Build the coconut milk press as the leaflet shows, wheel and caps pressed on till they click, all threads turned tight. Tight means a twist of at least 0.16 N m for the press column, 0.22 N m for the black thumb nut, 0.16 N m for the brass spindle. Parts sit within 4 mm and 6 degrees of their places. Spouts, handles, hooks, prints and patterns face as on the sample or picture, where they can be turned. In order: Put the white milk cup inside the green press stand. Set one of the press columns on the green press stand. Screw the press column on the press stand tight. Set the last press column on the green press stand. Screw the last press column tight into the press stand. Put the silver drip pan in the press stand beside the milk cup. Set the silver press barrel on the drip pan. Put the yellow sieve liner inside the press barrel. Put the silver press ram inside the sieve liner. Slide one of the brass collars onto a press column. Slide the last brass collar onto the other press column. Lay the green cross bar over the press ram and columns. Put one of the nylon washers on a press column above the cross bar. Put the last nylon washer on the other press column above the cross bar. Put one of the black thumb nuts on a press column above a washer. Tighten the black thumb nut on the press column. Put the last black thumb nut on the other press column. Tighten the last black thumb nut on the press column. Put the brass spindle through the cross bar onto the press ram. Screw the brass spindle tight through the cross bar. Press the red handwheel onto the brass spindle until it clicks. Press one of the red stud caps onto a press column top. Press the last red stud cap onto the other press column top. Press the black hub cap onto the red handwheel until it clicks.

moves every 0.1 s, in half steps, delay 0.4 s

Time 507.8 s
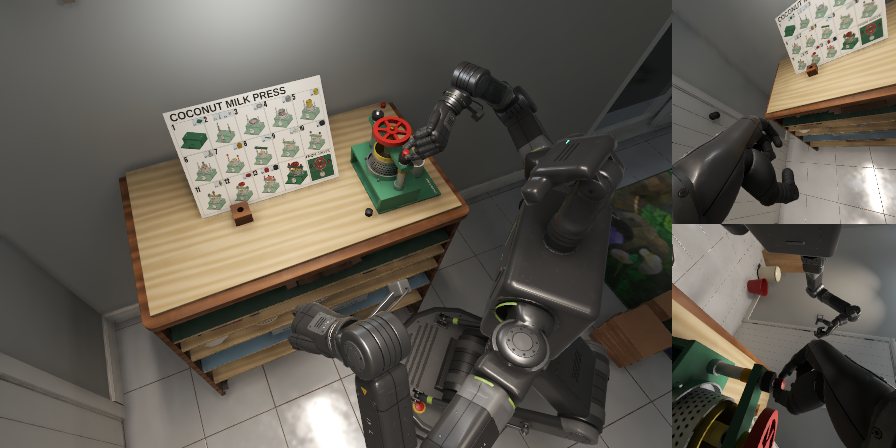C556 R547687432423563496505499400004t515533624i516560625m507545563r490543556l478542551e633700491 L496680311500600500581500442021t517478607i517428608m506457574r490460566l478461560e532689247

Rt501506498i501494498
R500498500t500502500i500498500
Rt500499500i500501500
R502496501t500499500i500501500
R502492501t500498500i500502500
R500486500500500496500t500498500i500502500
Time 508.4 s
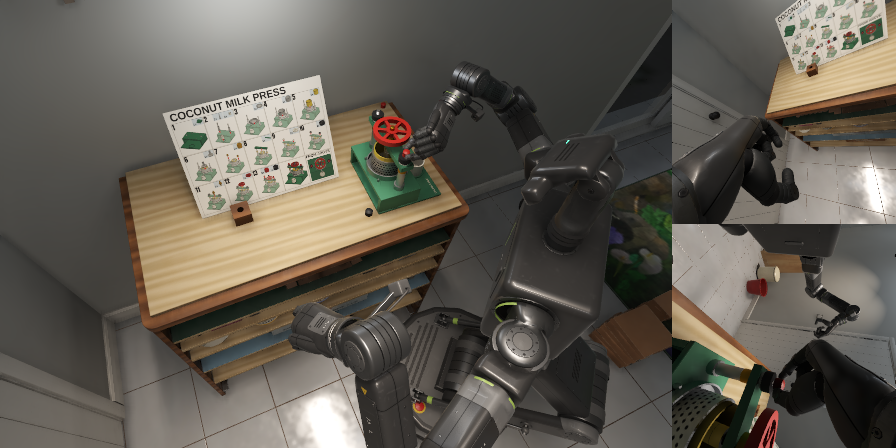C556 R547687432423563495505499400006t515532624i516560625m507545563r490543556l478542551e633700491 L496680311500600500581500442021t517478607i517428608m506457574r490460566l478461560e532689247

R500486500502500489500t500496500i499504500
R498490499502500485500t500498500i499504500m500500502r500499502l500499502
R497492501501500482500t500498500m500499507r500498506l501498505
R497494501501500482500i500502500m500500506r500499505l500499504
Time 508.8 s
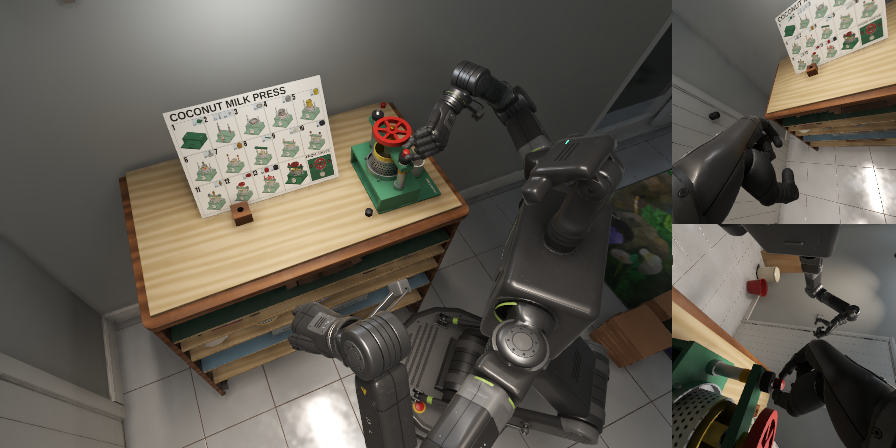C556 R547686432423564495505499400009t515530624i515562626m507545563r490543556l478542551e631699491 L496680311500600500581500442021t517478607i517428608m506457574r490460566l478461560e532689247

R500494500501500482500m500500503r500499503
R500496500501500482500m500498504r500500502l500500502
R500496500500500484500m500499504r500500502
R498496499500500484500m500499504r500500502
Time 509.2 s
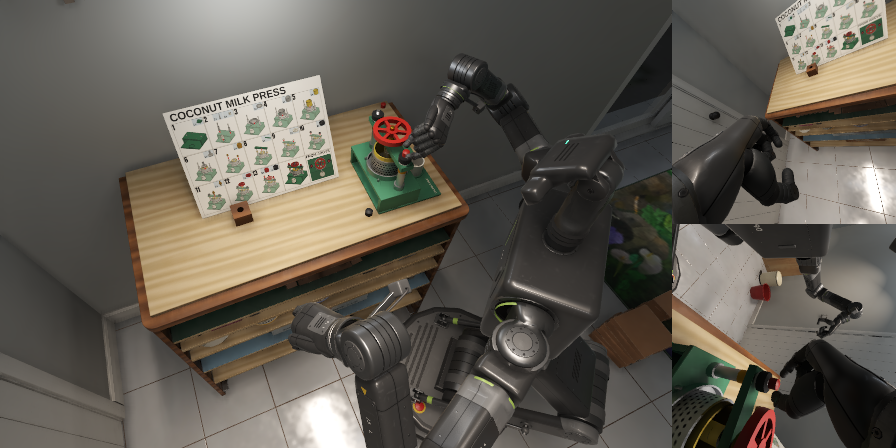C556 R547685432430571496505499400013t515527624i515567626m507544565r490542558l478540553e625697491 L496680311500600500581500442021t517478607i517428608m506457574r490460566l478461560e532689247

R500494500502500485500r500500502l501500502
R500494500502500485500m499501502r500500502
R500496500499500486500r500500502
R498496499499500486500r500500502l500500501
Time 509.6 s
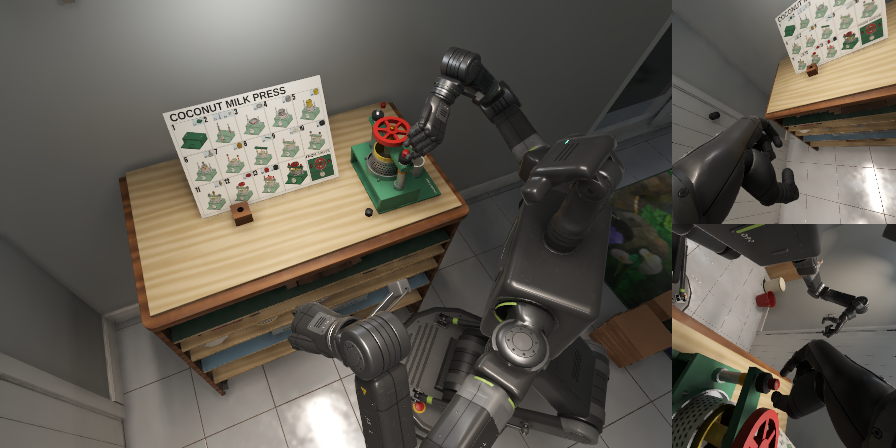C556 R547684432440580496505499400013t515527624i515568626m507542571r490541562l478540556e619695490 L496680311500600500581500442021t517478607i517428608m506457574r490460566l478461560e532689247

R498496499502500485500
R498496499502500485500r500499501
R500496500501500487500l500499501
R500496500501500487500
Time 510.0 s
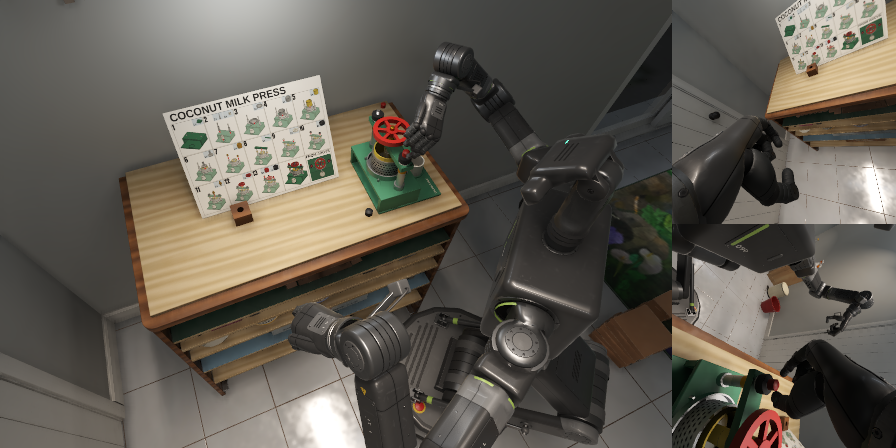C556 R547684432451587496505499400014t515527624i515568626m506543574r490541565l479540558e612692489 L495680311500600500581500442021t517478607i517428608m506457574r490460566l478461560e532689247

R500496500501500487500
R498496499501500487500l501500500
R498496499502500485500
R500496500502500485500
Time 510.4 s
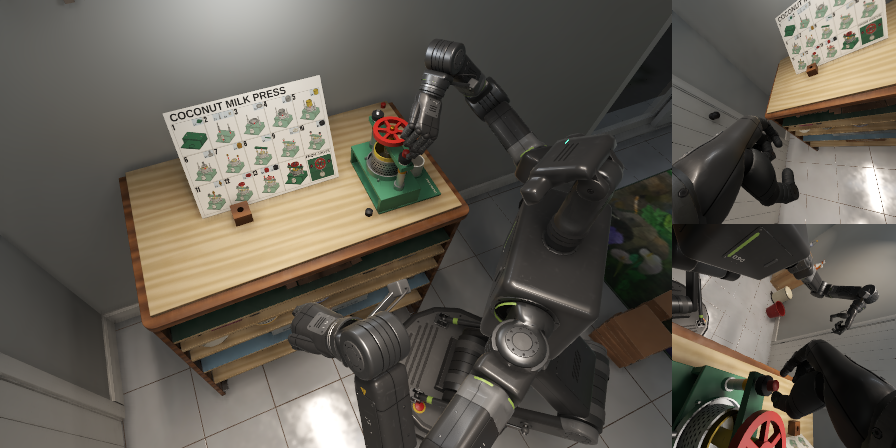C556 R547683432459591497505499400014t515527624i515568626m506543574r490540566l478539559e608690488 L495680311500600500581500442021t517478607i517428608m506457574r490460566l478461560e532689247

R500496500501500487500
R500498500499500486500
R499498497499500486500
R498498499501500487500
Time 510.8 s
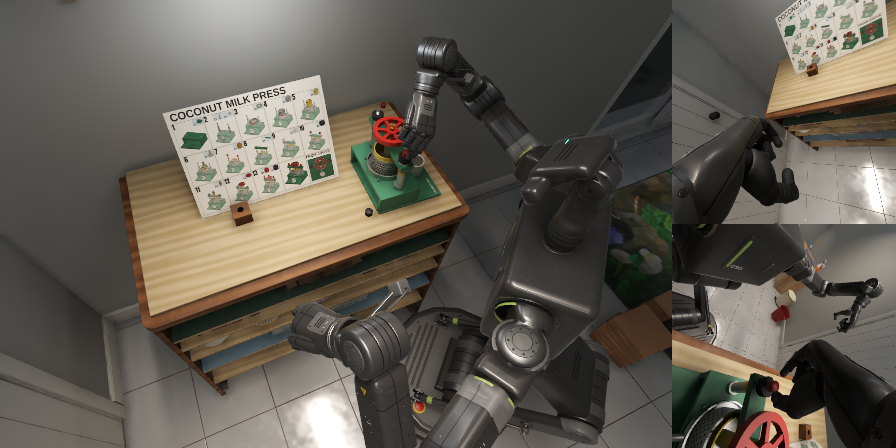C556 R546683432471596498505500400014t515527624i515568626m506543574r490540566l479539560e603687486 L495680311500600500581500442021t517478607i517428608m506457574r490460566l478461560e532689247

R498496499502500485500e488482493
R500496500502500485500
R501496498502500485500
R499498497500500484500
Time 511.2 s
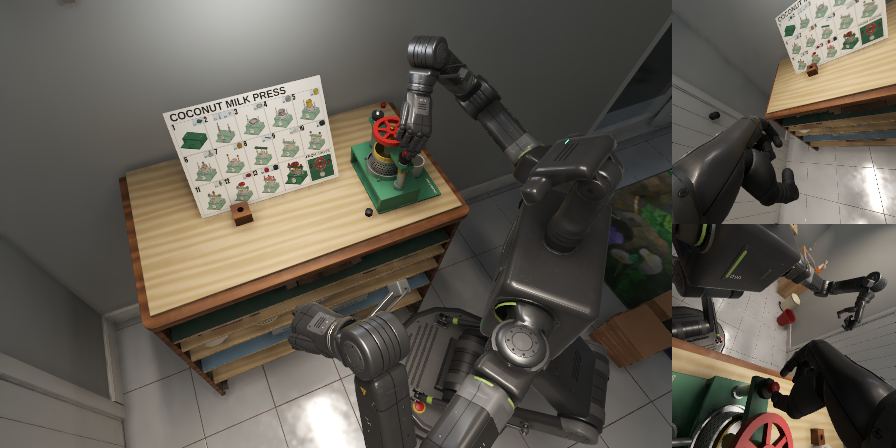C556 R546683431481598498505499400014t515527624i515568626m506543574r490540566l479539560e600686484 L495680311500600500581500442021t517478607i517428608m506457574r490460566l478461560e532689247

R499498497501500487500
R498498499502500489500
hold
hold
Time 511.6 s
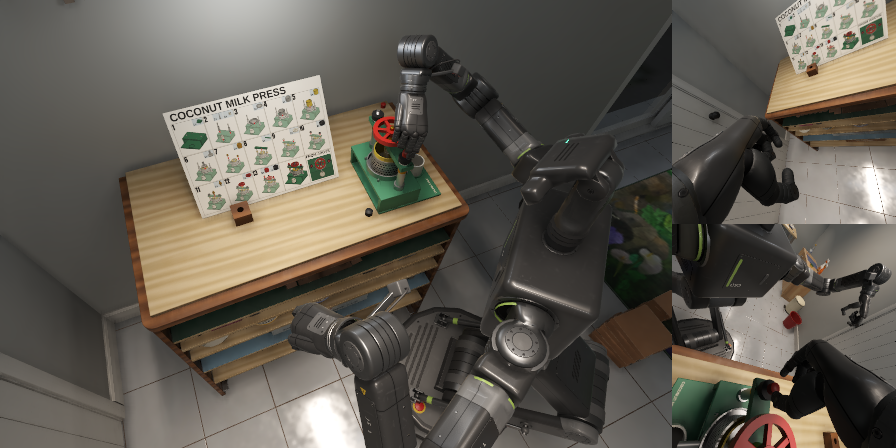C556 R546683431492600500505500400014t515527624i515568626m506543574r490540566l479539560e597683482 L495680311500600500581500442021t517478607i517428608m506457574r490460566l478461560e532689247

R504498500500500500500
hold
Rt500502501i500496500
Rt500504501i500494500
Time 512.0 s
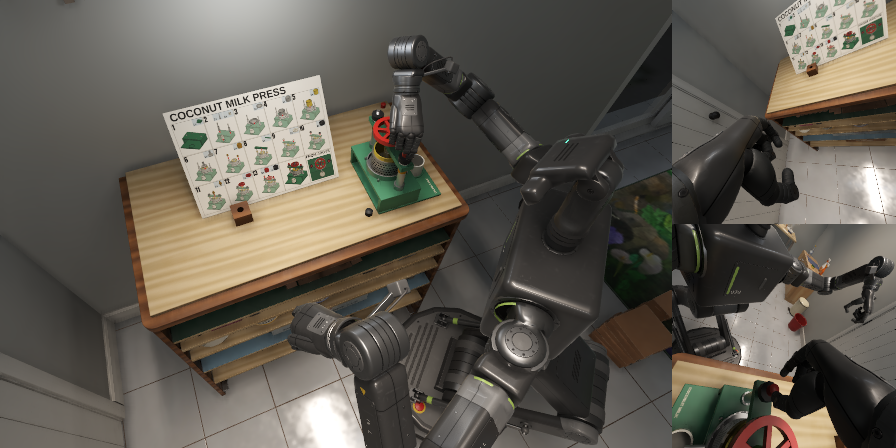C556 R546682431500600500505500400014t515527624i515568626m506543574r490540566l479539560e594682481 L495680311500600500581500442021t517478607i517428608m506457574r490460566l478461560e532689247

Rt500504500i500494500
Rt500506500i500493500
Rt500506500i501493500
Rt500505500i501493500
Rt500506500i501493500
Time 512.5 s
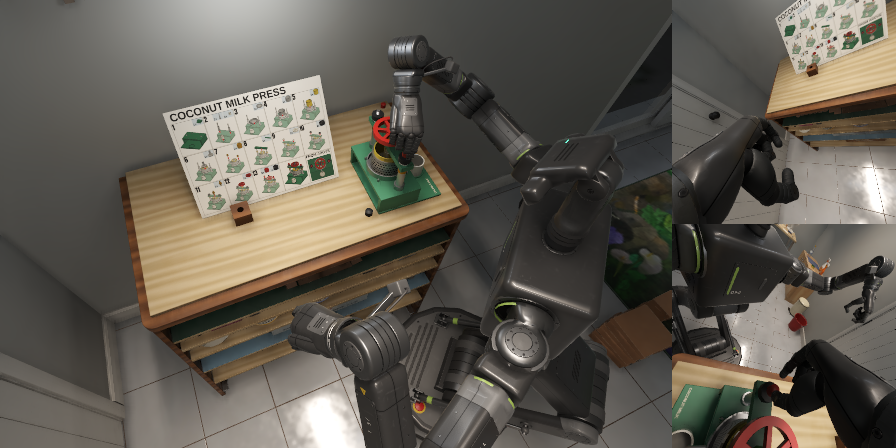C556 R546682431500600500505500400009t515530625i515563626m506543574r490540566l479539560e594682481 L495680311500600500581500442021t517478607i517428608m506457574r490460566l478461560e532689247

Rt500506499i501494499
R503504502t500506499
R503510502t500503500
R503514499t501505498i501495498r500500499
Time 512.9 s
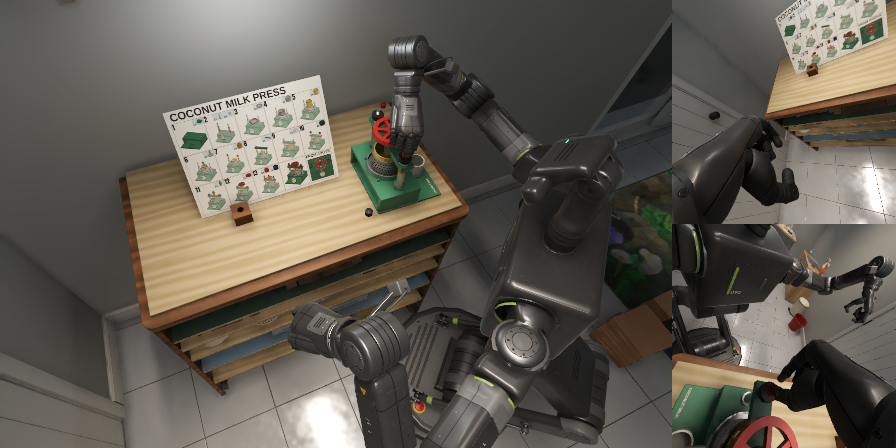C556 R546682431500600500505500400000t515536625i516555626m506544574r490540566l479539560e594682481 L495680311500600500581500442021t517478607i517428608m506457574r490460566l478461560e532689247

R501518498t501509497i501493498m501500498r500500498l500500498
R501522498m501500497r500500497l500500497
R499526497t502509497m500500497r500500497
R499526497m500500497r500500497l500501498
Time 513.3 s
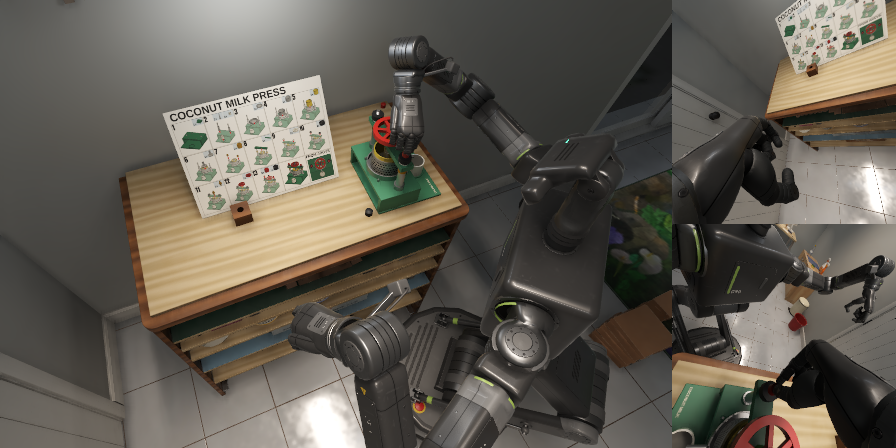C556 R546683431500600500505500400000t514537625i517551625m506544574r490540566l479539560e594682481 L495680311500600500581500442021t517478607i517428608m506457574r490460566l478461560e532689247

R499528497m500500497r500501498l500501498
R499530497
R498530496r500501499
R498532496
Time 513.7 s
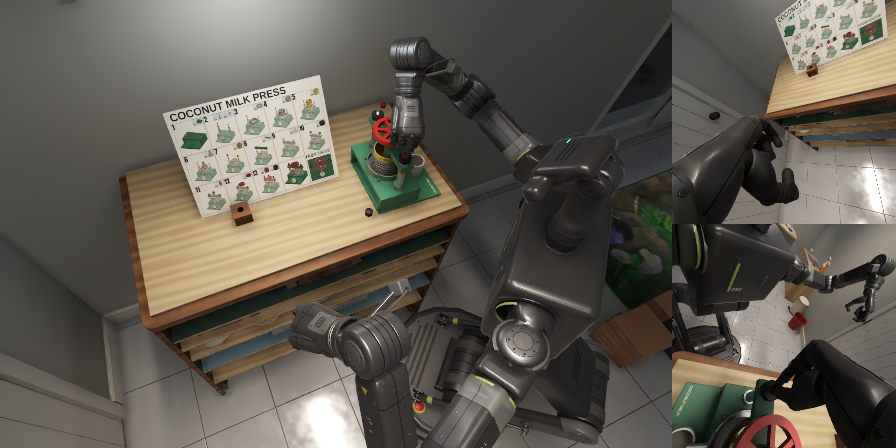C556 R546684431499600501505501400000t513536624i517548624m506544571r490540563l479539557e595683481 L496680311500600500581500442021t517478607i517428608m506457574r490460566l478461560e532689247

hold
hold
hold
hold
hold
